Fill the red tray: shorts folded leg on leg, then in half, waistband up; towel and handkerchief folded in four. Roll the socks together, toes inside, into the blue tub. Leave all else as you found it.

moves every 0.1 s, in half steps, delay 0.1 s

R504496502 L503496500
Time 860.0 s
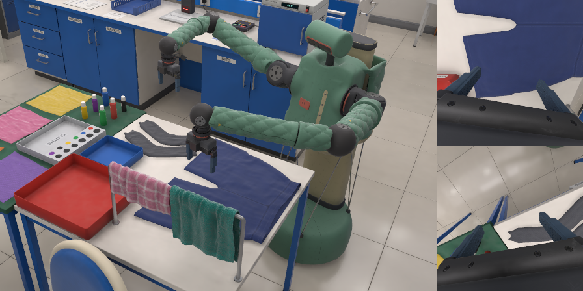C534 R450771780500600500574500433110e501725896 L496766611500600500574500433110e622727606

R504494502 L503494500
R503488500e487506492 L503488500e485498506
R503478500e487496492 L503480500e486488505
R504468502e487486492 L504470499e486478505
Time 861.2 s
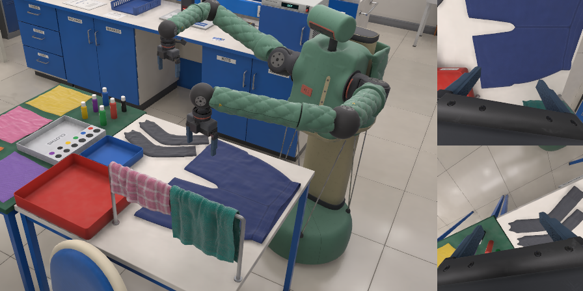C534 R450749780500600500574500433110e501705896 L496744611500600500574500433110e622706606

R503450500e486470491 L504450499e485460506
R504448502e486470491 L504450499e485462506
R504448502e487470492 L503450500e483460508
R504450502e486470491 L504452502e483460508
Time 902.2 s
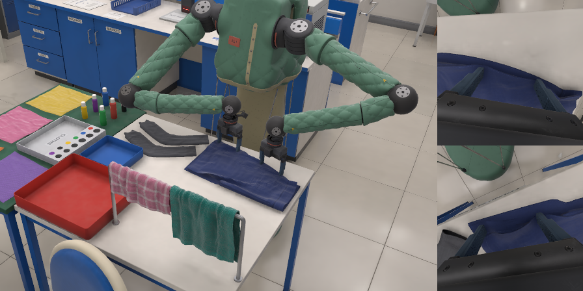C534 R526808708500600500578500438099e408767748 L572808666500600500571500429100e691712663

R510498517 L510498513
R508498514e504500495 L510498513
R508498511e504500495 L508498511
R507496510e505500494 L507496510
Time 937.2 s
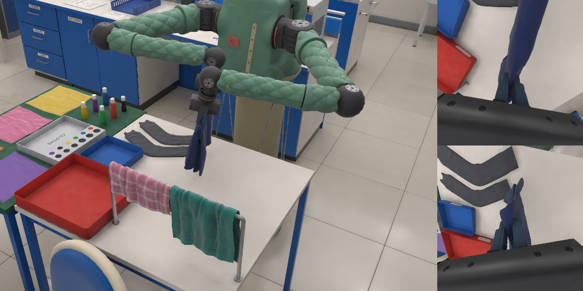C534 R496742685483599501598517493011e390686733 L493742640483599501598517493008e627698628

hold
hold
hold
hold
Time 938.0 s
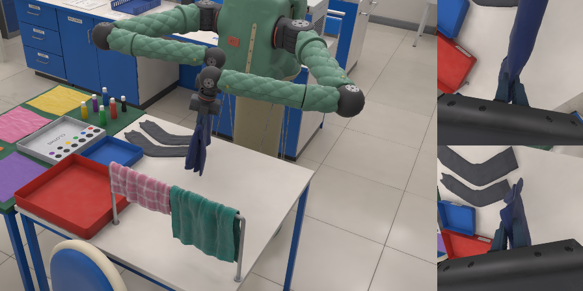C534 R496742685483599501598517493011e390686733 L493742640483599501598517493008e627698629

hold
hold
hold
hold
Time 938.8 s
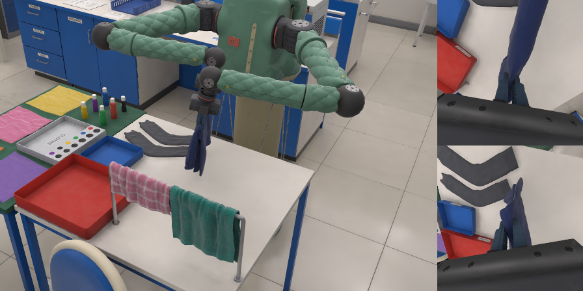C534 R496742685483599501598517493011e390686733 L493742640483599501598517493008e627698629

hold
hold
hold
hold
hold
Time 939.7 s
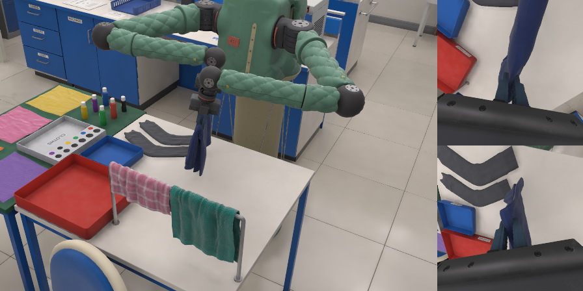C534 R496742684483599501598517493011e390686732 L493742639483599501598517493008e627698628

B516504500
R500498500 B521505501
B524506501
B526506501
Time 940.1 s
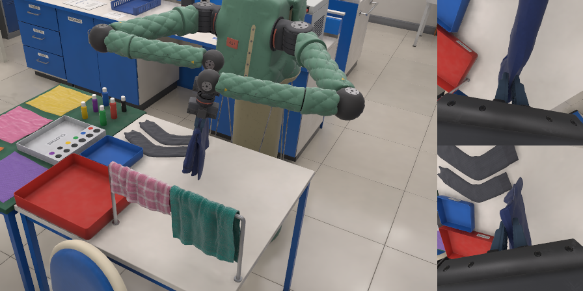C534 R494742675483599501598517493011e388686723 L491743630483599502598517494008e625698619

B528506501
B527506501
B526506501
B523506501
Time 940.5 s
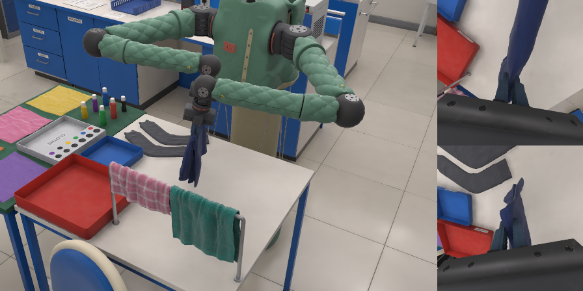C534 R491742664483599501598517493011e385686712 L488742619483599501598517494008e622698608

B520505500
B515503500
B510502500
hold
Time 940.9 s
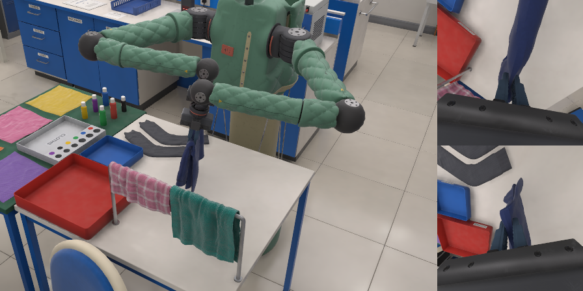C534 R489742657483599501598517493011e383686705 L486742612483599502598517494008e621697602

hold
hold
hold
hold
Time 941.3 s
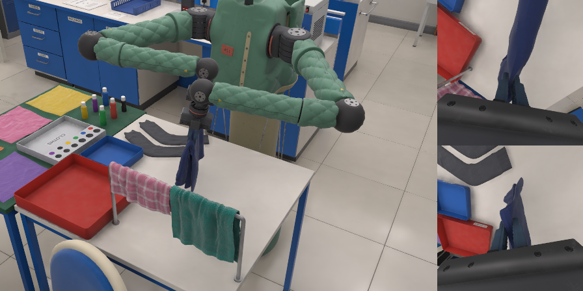C534 R489742657483599501598517493011e383686705 L486742612483599501598517494008e621697602

hold
hold
hold
hold
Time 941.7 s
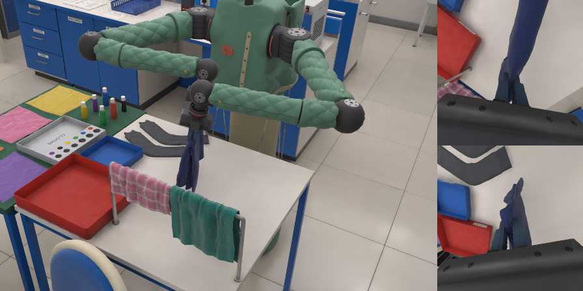C534 R489742657483599501598517493011e383686705 L486742612483599501598517494008e621698602

hold
R500498503
R497498502
R490496503500498500500 L495498504500496500500
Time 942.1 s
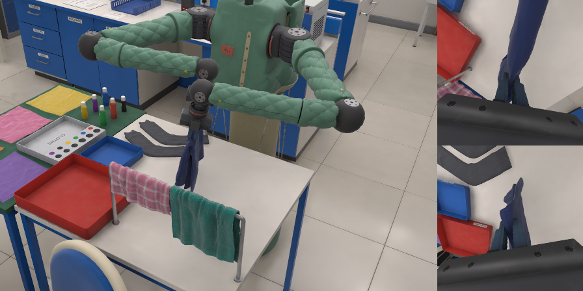C534 R488742657483599501598517493011e383686705 L486742612483599501598517494008e621698602

R479494505500494500500 L489496506500494500500
R466494508500490500500 L482492509500490500500
R452494509500486500500 L476490511498486501500
R439492508498482501500 L470490513498482501500
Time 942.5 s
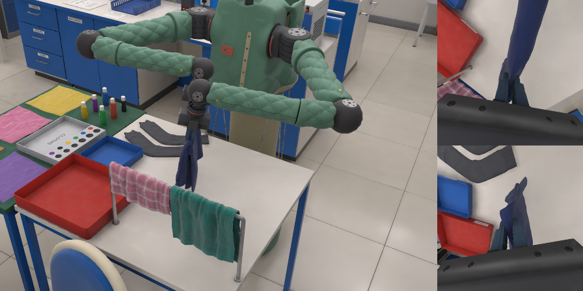C534 R482742658483599500599517500011e378686711 L483742613483598500598517501008e617697601

R433490507500480503500 L466490511498482501500
R431490504500480503500 L463490510498480501500
R430492502500480503500 L463492510500478503500
R431492501500480500500 L464492509500478503500
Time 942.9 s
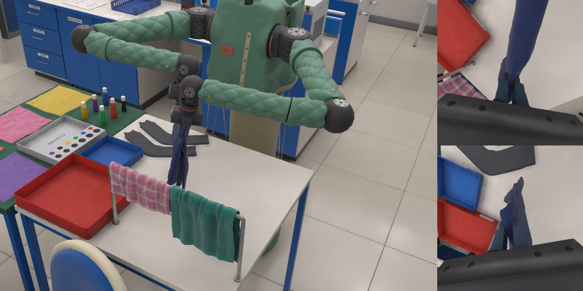C534 R467741658482598497597518515011e370686724 L475741615482598497597518515008e610697600

R431492501500480500500e465496563 L463490507498480501500
R433492500500480503495 L463490507500480500500e449498495
R434492499500480503495 L462492509501480502500e455496496
R433492497498480501495 L462492506500480503500
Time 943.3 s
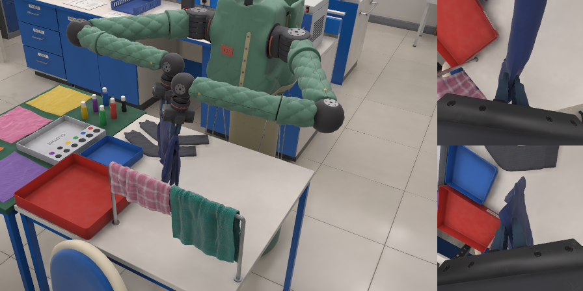C534 R453740658482598494594519529010e363683737 L467739616482598494594519530008e601696599

R432494496498480501500 L462494506498480501500
R432492493500478503500 L461494504498478501500
R437492492500478503500 L462492503498478501500
R438494491500480503500 L464494502498480501500
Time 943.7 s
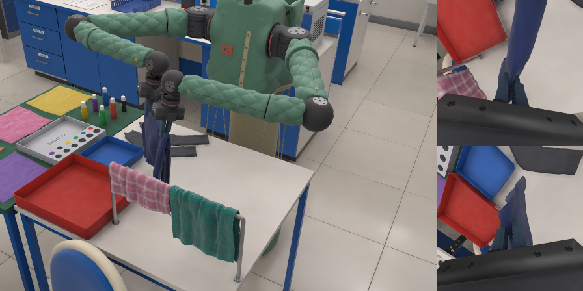C534 R438739656482598491588520544010e358684749 L458739617482598491588520544008e592696599

R438496491498480501500 L464494505500480503500
R439496488498482501500 L462496503500480503500
R439496488500482503500 L461496504498482501500
R436496488500484503500 L460496503497484502500e448498504
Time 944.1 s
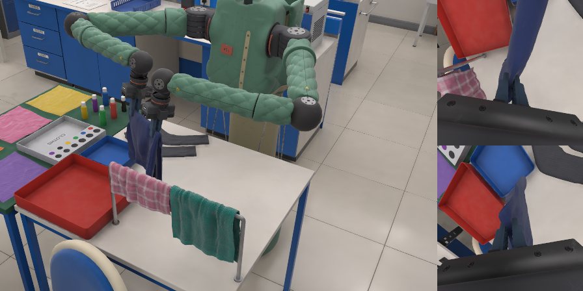C534 R424739654483598488580521556010e355685759 L449739617483598488580521556008e582696599

R433496487498484501500 L455496503497484502500e446500505
R433494487497484502500 L454496505498484504500e445502506
R432494486497484502500 L454496505500484503500
R429496485497484502500e497506522 L450496503498484501500
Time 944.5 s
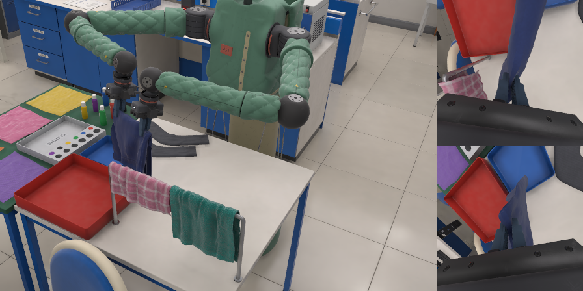C534 R408739651484597484573523565009e353686768 L439739618483597485573523565008e571695600

R431496484498484504500e495502521 L448494501497484502500
R431496481498484504500e498504511 L450496500497482502500
R433496480498484501500e499506508 L452496499497482502500
R435494476498484501500 L452494496497484502500
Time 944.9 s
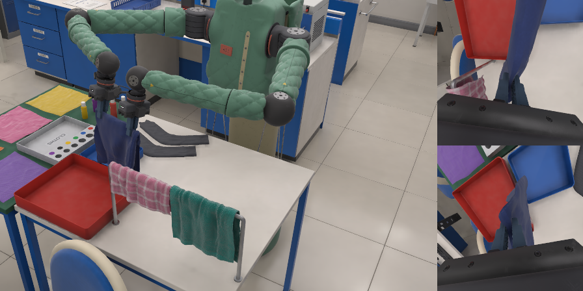C534 R393739647485597482564524573009e352686773 L427739618485597481564524573008e559694603

R438494474497484502500 L455494493498484504500
R443496470497484502500 L458496491500484503500
R449496468498484504500 L460496487498484501500
R454496465498484504500 L466496481497484502500
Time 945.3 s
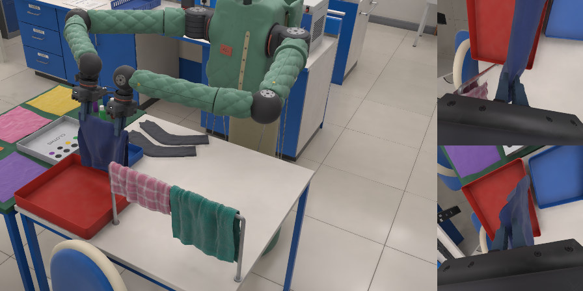C534 R380739640486597478555526580009e352687774 L417739616486597478555526580008e550694605

R457496459497484502500e504504472 L468496477497484502500
R462496456497488502500e507502460 L473496470497488502500
R467496452495494504500e507506460 L476496468495492504500e465504513
R469498448495496504500e509510451 L476498458495496504500e471498511
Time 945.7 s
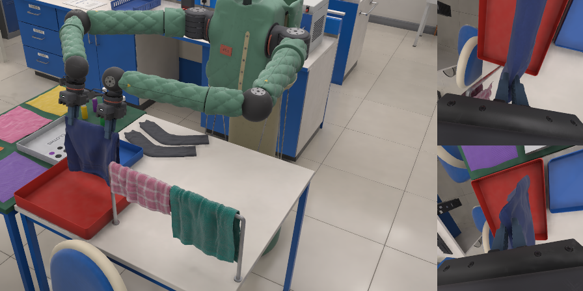C534 R370740631486596475547528584009e353687769 L410740610487596475547528584008e543694608

R468494444495498504500 L472494449494498505500
R469504445495500504500 L471504444494500505500
R467502442494500505500 L468504439494500505500
R467506442494500505500 L466504438494500505500e450508520
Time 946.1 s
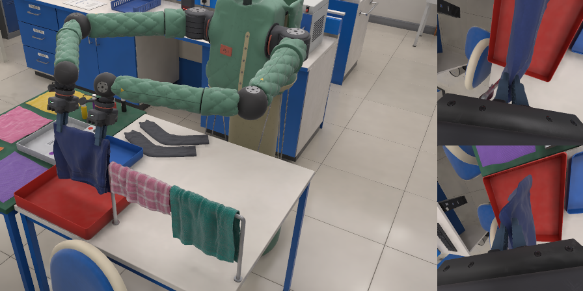C534 R363740618485595472546532583009e355688760 L403740598484595471546533583008e539693610

R469506441494500505500 L465506436492500503500e452508523
R471506444494502505500 L469506438492500503500e448510524
R472508446494502505500 L472510441494500505500e448514524
R472512446495500504500 L473512443
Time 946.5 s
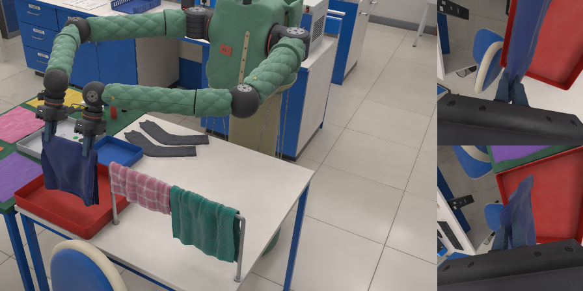C534 R355743604482593468545537581009e357689751 L394743582482593467545537581008e532693613

R473516447495500504500e523520441 L475516446495500504500
R475524446495500504500e526520434 L473524447495500504500
R476528451495500504500e527524435 L477528449495500504500
R478528457495500504500e526530441 L479530455495500504500
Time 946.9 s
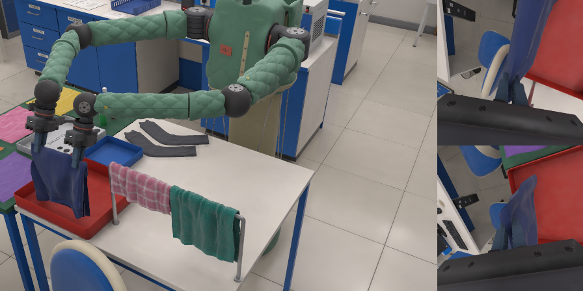C534 R349749594481592465544540580009e361692741 L388749572481592465544540581008e525696617

R483520463e525522447 L483520463494500502500
R488520477497500502500 L491520477
R494510485 L495512484497500502500
R500500493 L498500491
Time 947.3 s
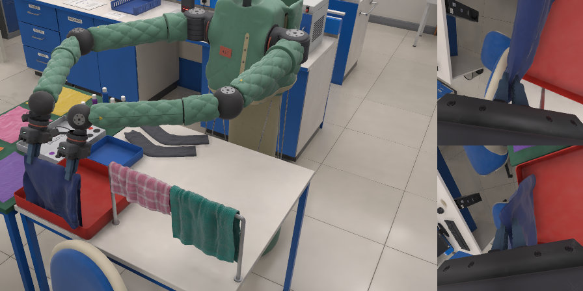C534 R345754588480591463544542579009e363694736 L385753566480591463544542579008e520699620

hold
R501496502 L504496502
hold
hold
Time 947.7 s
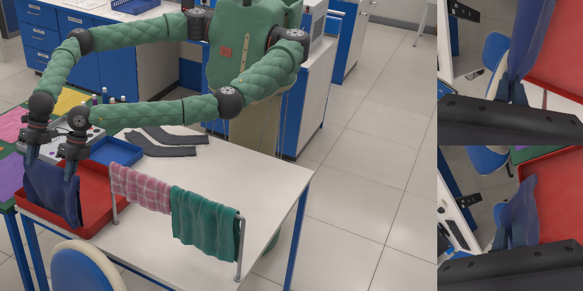C534 R345754587480591463544542579009e363694735 L385754565480590462544543579008e520699620

hold
hold
hold
R504494502
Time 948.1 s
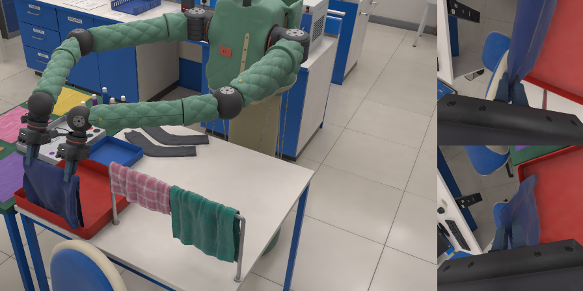C534 R345754587480591463544542579009e363695735 L385754565480590463544543579008e520699620

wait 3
R505500506 L506500505500500500500
R508504511 L511504512
R512508516e505508494 L513510518
R515512521 L517514522
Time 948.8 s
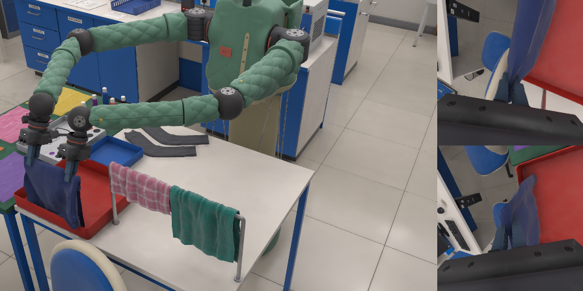C534 R346755588480591463544542579009e363695737 L385755567480591463544543579008e522700619

R519518526 L520518527501500502500
R523526531 L523526531503500500500
R519524533 L521526532
R518524531502500499500 L519526533
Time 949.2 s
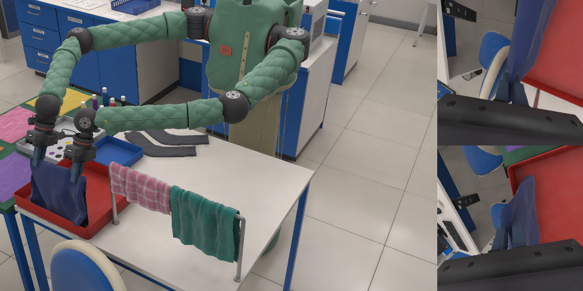C534 R350760594479591463544542579009e360696743 L389760573480591464544542580008e527703616

R518526531 L518526531e494522505
R518528531 L520526530502500499500e492522506
R519528533502500499500 L520526530e492524506
R520526530 L520528530
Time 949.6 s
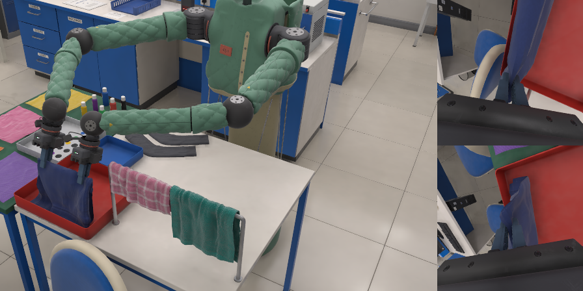C534 R353767601480591464544541580009e359699748 L392767579480591464544541580008e531706614

R518526531 L521528532502500499500
R520528530502500499500 L521528532
R520528530 L518526531502500499500
R518526531502500499500 L520528530
